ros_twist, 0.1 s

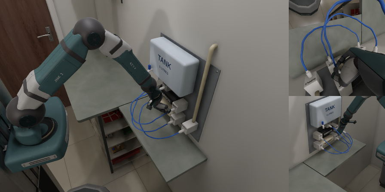R 649 55 1049, 67 -45 -59, -12 72 -68, 0, tips 18 38 107, 19 54 108, 7 45 62. Camera 287 -561 1775, 26 71 -65, 94 -34 0

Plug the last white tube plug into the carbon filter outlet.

twist: {linear: {x: 0.007, y: 0.002, z: 0.000}, angular: {x: 0.00, y: 0.00, z: 0.00}}
gripper: {position: 0.000}
thumb: {thumb_x: -0.015, thumb_y: -0.110, thumb_z: 0.051}
index: {index_x: -0.025, index_y: 0.115, index_z: 0.050}
middle: {middle_x: 0.000, middle_y: -0.005, middle_z: 0.040}
